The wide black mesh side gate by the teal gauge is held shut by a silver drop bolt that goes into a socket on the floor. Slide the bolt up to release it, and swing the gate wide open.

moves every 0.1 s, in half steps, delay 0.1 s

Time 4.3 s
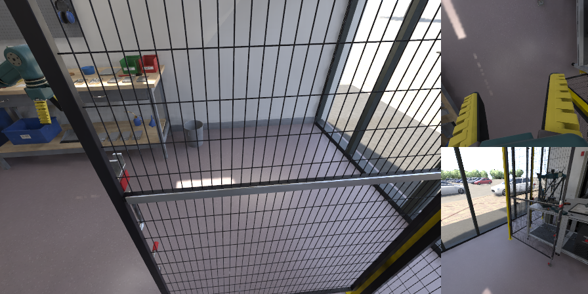C537 R331592434500600500509500400092e262557451

hold
B503500500
B510500500
B519500500
B529500500
B538500500
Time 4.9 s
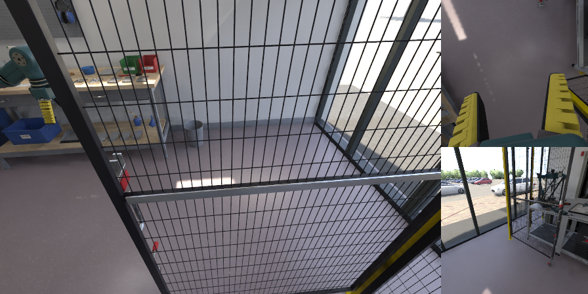C537 R336592434500600500509500400092e266557451

B546500500
B552500500
B557500500
B562500500
B565500500
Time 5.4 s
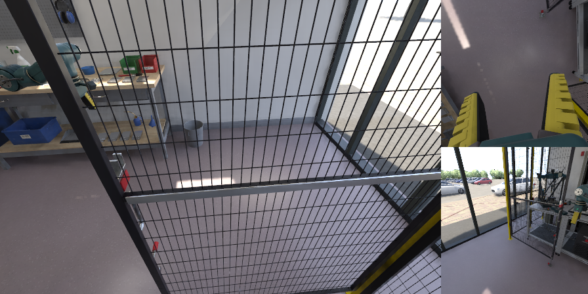C537 R364592437500600500509500400092e292557454

B567500500
B567500500
B565500500
B562500500
B559500499
